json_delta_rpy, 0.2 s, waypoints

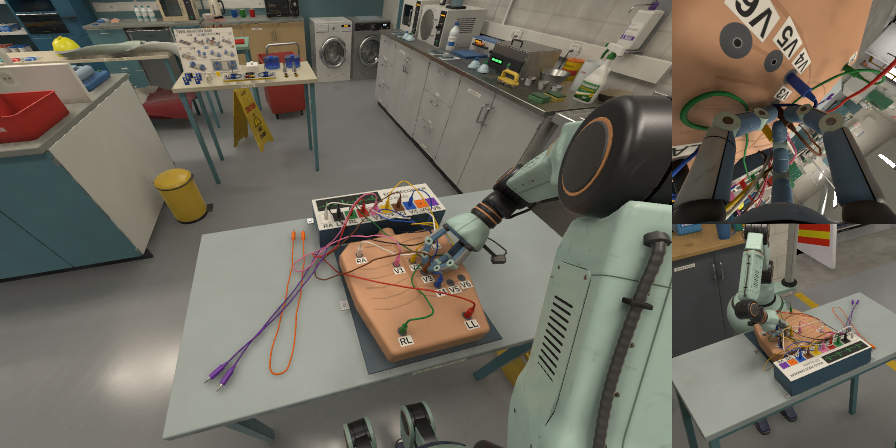R 346 -105 89, -16 71 -68, -19 66 73, 9, tips 0 -17 146, 11 2 145, -10 -1 144. Base. Head -13 46. Camera 56 192 587, 68 -16 -72, -22 -97 0

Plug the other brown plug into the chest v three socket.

{"arm": {"position": {"x": -0.1, "y": 0.1, "z": -3.0}, "rotation": {"roll": -0.1, "pitch": 0.0, "yaw": -0.1}, "grip": 0.04, "thumb": {"thumb_x": 0.0, "thumb_y": -0.7, "thumb_z": 0.3}, "index": {"index_x": -17.9, "index_y": -5.7, "index_z": -10.5}, "middle": {"middle_x": 17.0, "middle_y": -2.1, "middle_z": -9.0}}, "base": {"forward": -0.1, "left": 0.1, "turn_left": 0.0}, "head": {"pan": 0.1, "tilt": 0.0}}
